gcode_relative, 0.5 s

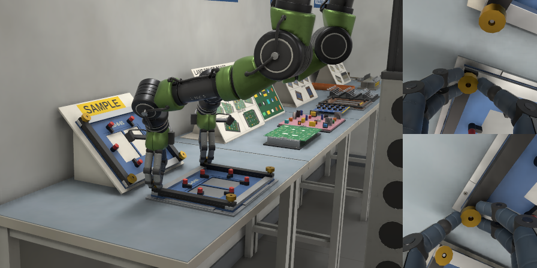R 462 -119 40, 0 1 -100, -61 79 1, 16, tips 0 -18 145, 12 16 147, -12 15 146. L 462 158 40, 1 1 -100, 23 -97 -1, 15, tips 0 17 144, 12 -16 146, -12 -15 146. Base. Camera -228 1308 468, 43 -88 -22, -89 -45 3

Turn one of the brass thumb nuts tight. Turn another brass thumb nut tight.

T1 G91 G1 X-0.2 Y-0.3 Z0.4 A0.1 B0.1 C-63.4 S0.8
T1 M100 (thumb) 0.0 1.1 -1.1
T1 M100 (index) 0.0 -1.0 -1.0
T1 M100 (middle) 0.0 -1.0 -1.0
T2 G91 G1 X-0.7 Y0.2 Z-0.4 A-0.2 B-0.2 C-63.2 S0.0
